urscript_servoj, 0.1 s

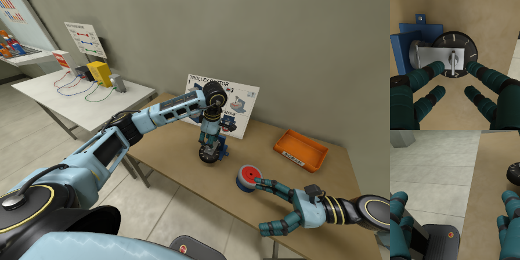R joints 0 70 -18 128 127 -61 21, 307 -109 1012, -16 90 -40, 98 12 -13, 112, tips 19 -66 131, 19 66 131, -19 66 131, -19 -66 131. L joints 68 29 -62 96 -108 107 -127, 487 107 1003, 1 -1 -100, -99 10 -1, 26, tips 19 21 131, 19 -21 131, -19 -21 131, -19 21 131. Torso joints 734. Base. Camera 129 29 1436, 65 27 -71, 38 -93 0
servoj([-0.0002, 1.2235, -0.3188, 2.2402, 2.2113, -1.0582, 0.3584]) # right
rq_move(0) # right
set_thumb([0.019, -0.066, 0.131]) # right
set_index([0.019, 0.066, 0.131]) # right
set_middle([-0.019, 0.066, 0.131]) # right
set_ring([-0.019, -0.066, 0.131]) # right
servoj([1.1949, 0.5091, -1.0903, 1.6674, -1.8874, 1.8610, -2.2135]) # left
rq_move(197) # left
set_thumb([0.019, 0.021, 0.131]) # left
set_index([0.019, -0.021, 0.131]) # left
set_middle([-0.019, -0.021, 0.131]) # left
set_ring([-0.019, 0.021, 0.131]) # left
set_torso([0.734])
set_base([0.000, 0.000, 0.0000])

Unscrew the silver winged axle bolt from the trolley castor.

servoj([-0.0004, 1.2245, -0.3176, 2.2412, 2.2124, -1.0580, 0.3589]) # right
servoj([1.2304, 0.5008, -1.1715, 1.6339, -1.8632, 1.8073, -2.2197]) # left
rq_move(196) # left
set_base([0.000, 0.000, -0.0002])
